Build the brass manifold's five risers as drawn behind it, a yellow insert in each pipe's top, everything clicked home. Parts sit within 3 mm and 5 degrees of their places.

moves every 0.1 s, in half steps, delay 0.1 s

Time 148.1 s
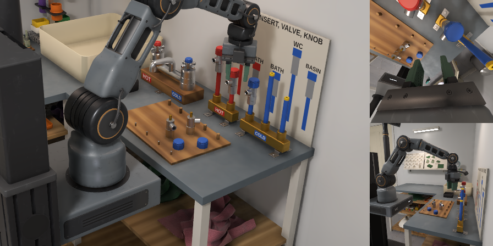C529 R547674641500600500600500493040e489597585

R452528495498424500500
R454532499498424500500
R455534503500424500500
R457536507500424500500
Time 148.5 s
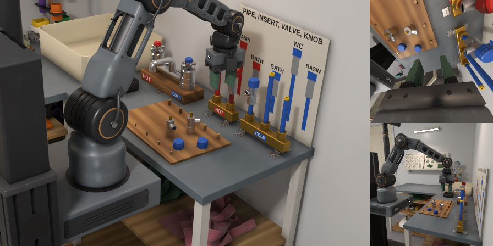C529 R536680639500600500587500549040e484594583

R457538509500424500500
R457542509500424500500
R454546511502424500500
R454548511502426500500
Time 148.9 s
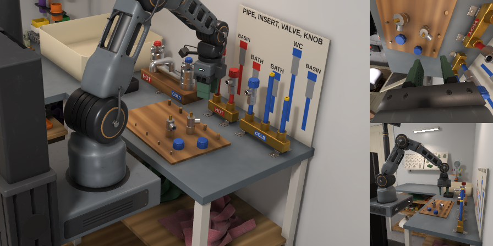C529 R526688641500600500545500589040e482594585

R459546509500438500500
R467542508500452500500
R481530504500470500500
R494518501500484500500
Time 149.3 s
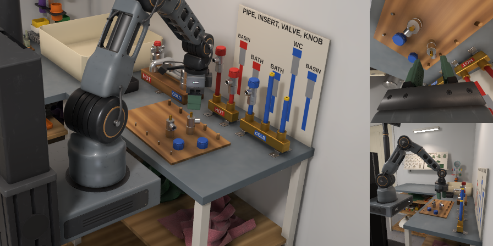C529 R517699643500600500498500600040e481595589

R500508500
R500506500500498500500
hold
hold
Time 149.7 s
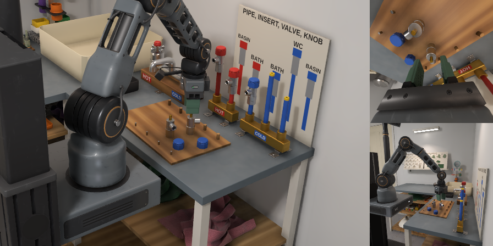C529 R516702643500600500491500600040e482596590

hold
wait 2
R500510498500502500500
R502524498500504500500
R502540500500504500500
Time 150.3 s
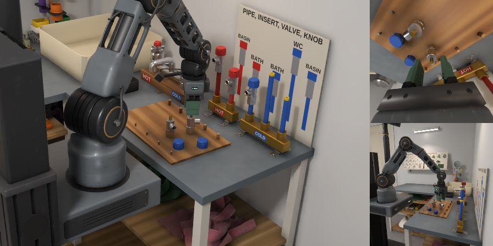C529 R516703643500600500492500600040e482597591

R502550500500504500500
R500546500
R500530500500500500473
R500514500
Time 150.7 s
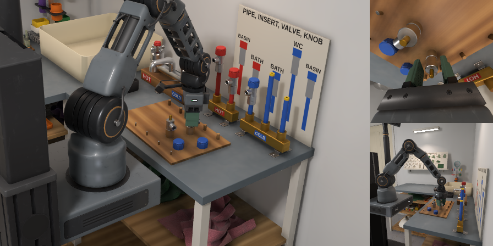C529 R517713643500600500494500600040e485601595

hold
hold
hold
hold
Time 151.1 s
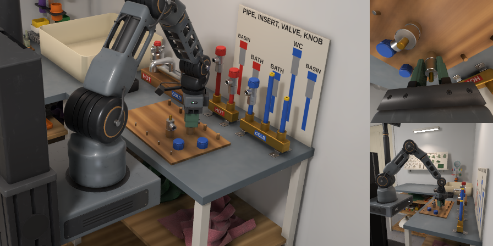C529 R517714643500600500493500600024e486602596

R500496500500502500500
R502486498500504500500
R507474495500510500500
R522458482500524500500
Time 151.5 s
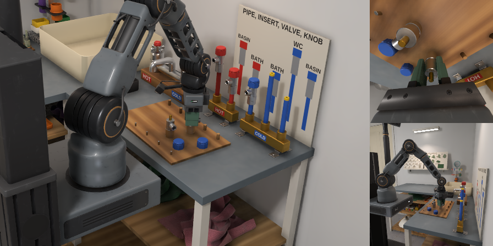C529 R517712643500600500496500600024e485601595

R539446472500540500500
R555440462500556500500
R561438459500568500500
R561440459500572500500
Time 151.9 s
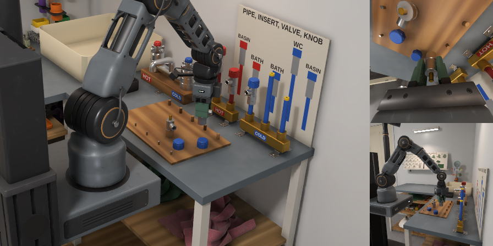C529 R527700636500600500531500595024e485596588

R559444458500572500500
R557448460498572500500
R555450462498572500500
R552452464500572500500
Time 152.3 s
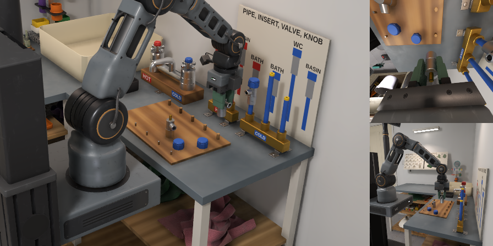C529 R540688627500600500577500564024e486593580

R552452464500572500500
R552452464500572500500
R554452466500572500500
R558452468500572502500
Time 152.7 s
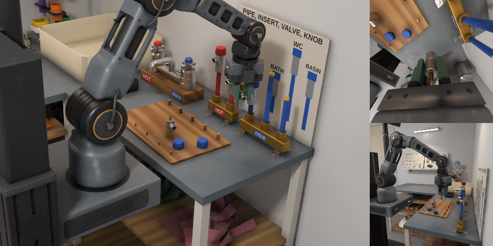C529 R551677619500600500599500514024e488592575

R563454475500572502500
R572458488500572500500
R580464503500572500500
R580480525500568500500
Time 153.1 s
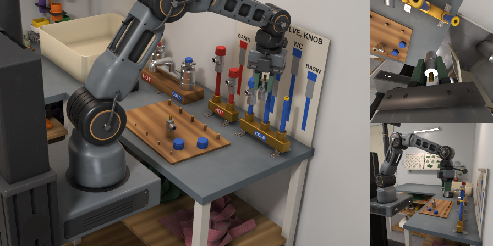C529 R566667615500600500591500459024e494595574

R574496543500560500500
R560506543500546500500
R545514533500532498500
R524514519500520498500
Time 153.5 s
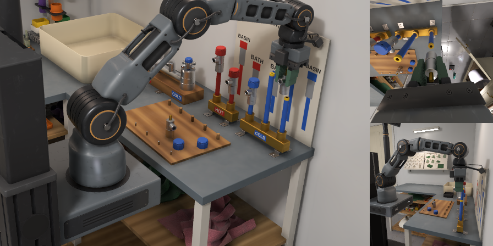C529 R581666623499600500567500426024e507607581

R507510509
R500506502500502500500
R500506500500502500500
hold
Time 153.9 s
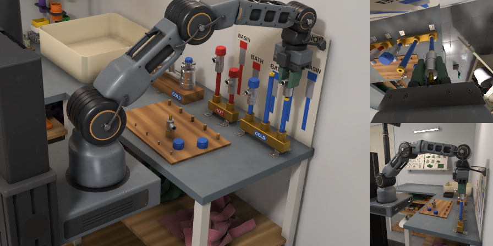C529 R583669625500600500562500421024e510611583

hold
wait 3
R500502498
R500504498500498500500
R500506498
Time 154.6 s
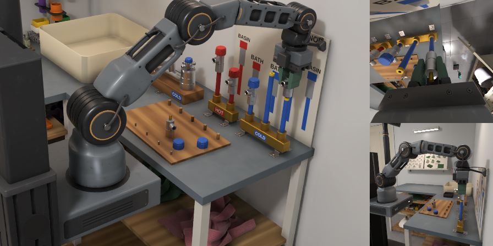C529 R583669624500600500562500421024e510611583

R500510498
R500516500
R498520500
R498522500
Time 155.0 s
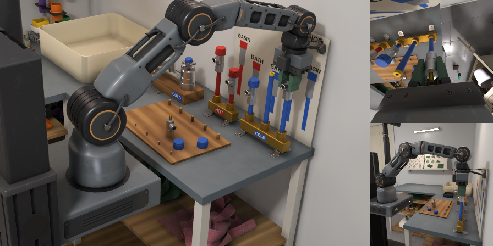C529 R583672624500600500562500422024e510611583

R500522500
R500524500
R500532498
R500536498
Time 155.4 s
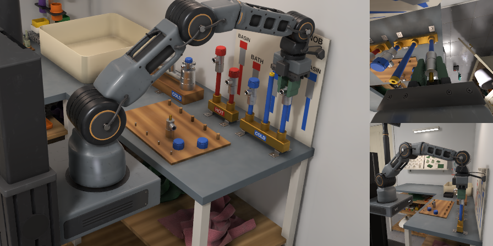C529 R583676624501600500562500422024e510612583

R500546498
R500516498
R500494500
R500488500
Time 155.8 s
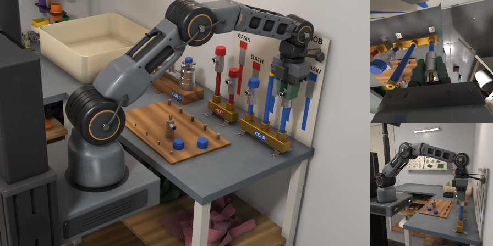C529 R583678624501600501562500422024e511612583

hold
hold
R500490498500500500512
R500492498
hold
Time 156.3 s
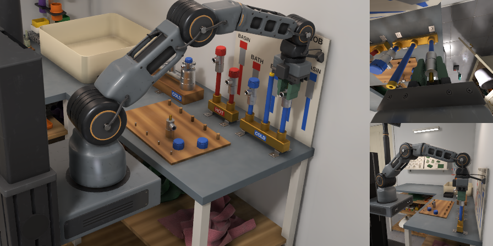C529 R583678624499600500562500422024e511613584

hold
R498502500500500500500
hold
R498500502
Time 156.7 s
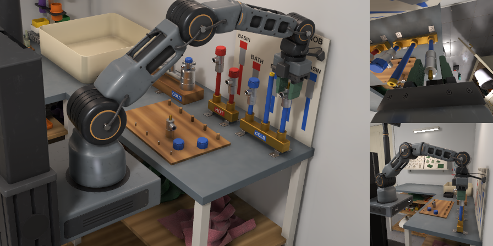C529 R583676624500600500562500422036e511612583

R500498502
R500484500500498500500
R496468496500494500500
R480450484500486500500
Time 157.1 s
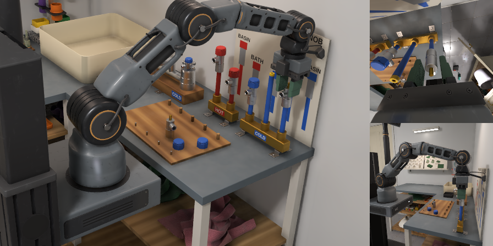C529 R583674624500600500563500422036e510612583

R459444471500478500503
R433462456500470500500
R409492451500462500500
R391518471500454500500
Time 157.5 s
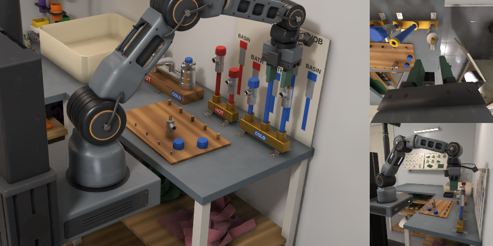C529 R571665617500600500577500436036e501601578

R381538501500450500500
R382550525498448500500
R387554538498446500500
R388556544500446502500
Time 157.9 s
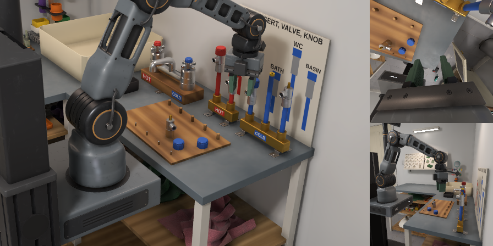C529 R546674618501600500595499470039e485590572

R390558548500446502500
R392558548500448500500
R394558548500450500500
R398556545500456502500
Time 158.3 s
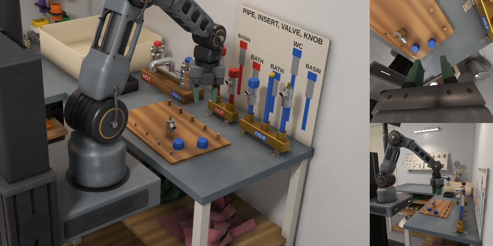C529 R522687628501600500599499510039e477588575

R409552542502464502500
R428546534502472502500
R447540524500482500500
R468530515500490500500
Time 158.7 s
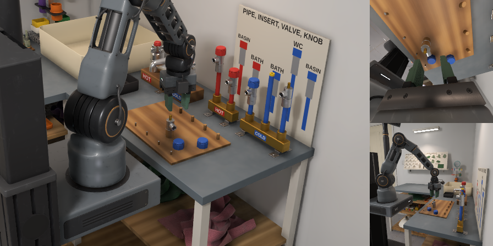C529 R504698636500600500594500535039e474590581

R485520506502494502500
R498512502
R502506502500500500500
hold
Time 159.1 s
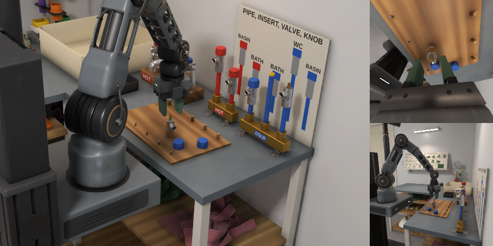C529 R501702637500600500592500539039e474591585

hold
R500500500
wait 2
R500512500500498500500
R500524498
R500542498500498500500
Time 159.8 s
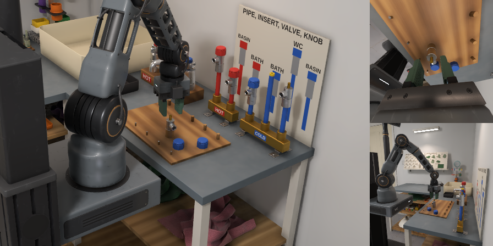C529 R501703637500600500592500539039e474592586

R500552500
R500544500500498500500
R500528500500498500474
R500514498
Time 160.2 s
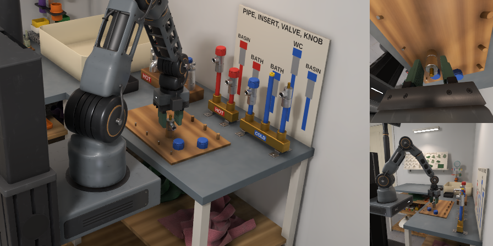C529 R501712637500600500591500541039e477596592

hold
R500500500
hold
hold
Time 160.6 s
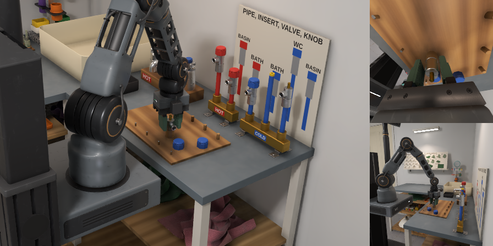C529 R501714637500600500591500541031e478596593

hold
hold
R500498500
R504488500500502500500
R510472499500506500500
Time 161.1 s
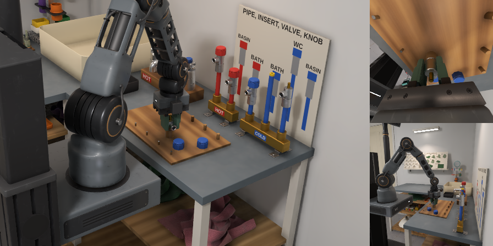C529 R501714637500600500591500541024e478596593

R530454499500514500500
R552438502500524500500
R572428502500536500500
R587422500500544500500
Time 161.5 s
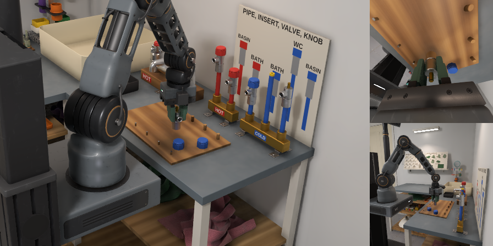C529 R507705637500600500595500531024e478593587

R593420500500550500500
R595422501500554500500
R594422503500554500500
R592424502500556500500
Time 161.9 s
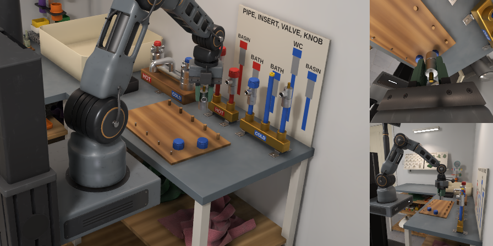C529 R527687637500600500600500493024e482592582

R593424500500556500500
R593422500500556500500
R593424500498552500500
R592426502498548498500
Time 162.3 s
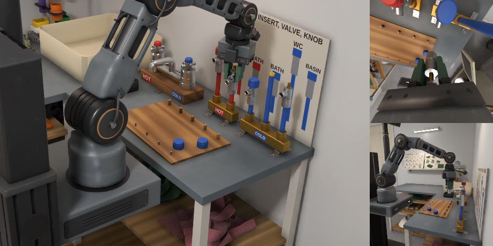C529 R548670638499600500588501452024e489596583

R586436502500540498500
R576450501502532500500
R560474501500524500500
R544494501500516498500
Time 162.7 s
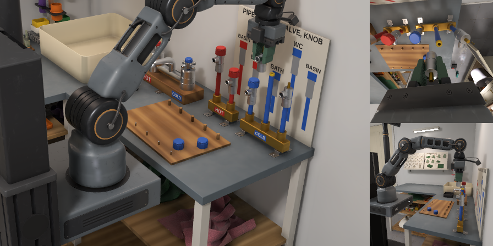C529 R567655638499600500568500427024e500604586

R524506501500508498500
R508510501
R500508502500502500500
R500506502
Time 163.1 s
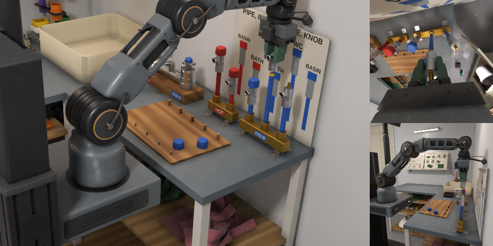C529 R573656638500600500562500421024e505609588

hold
hold
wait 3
R498502498500502500500
R498506498500504500500
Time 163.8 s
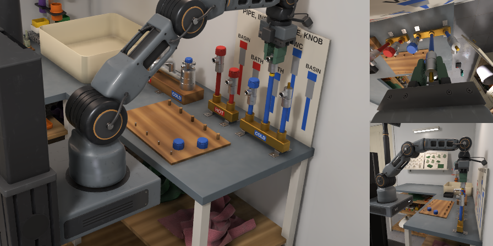C529 R573657638500600500561500421024e505609588

R500508498
R500510500
R500514500
R500520500
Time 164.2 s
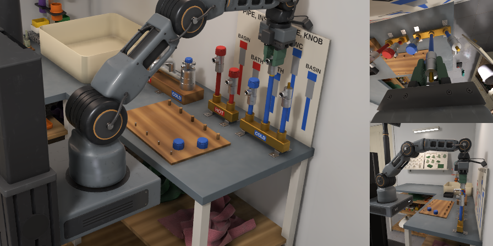C529 R573658638500600500560500420024e505609588

R500522500
R500522500
R500524500
R500534500
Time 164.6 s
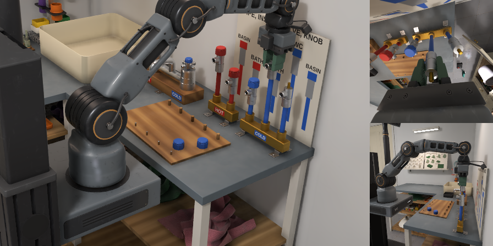C529 R573663638500600500560500420024e505609588

R498538498
R500546500
R500518500
R500494500
